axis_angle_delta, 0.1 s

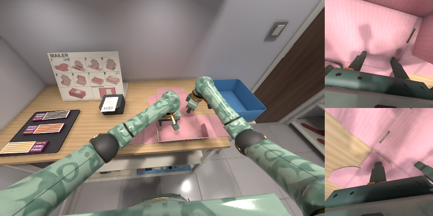R 553 -203 24, 7 15 -99, -80 59 3, 0. L 480 -64 16, 14 0 -99, 0 100 0, 70. Base. Head -5 49. Camera 134 -6 544, 66 -5 -75, -8 -100 0

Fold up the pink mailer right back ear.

right position: 0.1 0.0 -0.2; rotation: -0.01 1.00 -0.03 0.1
left position: -0.1 0.1 -1.1; rotation: -0.07 0.75 -0.66 0.5
base: 0.0 0.0 0.0
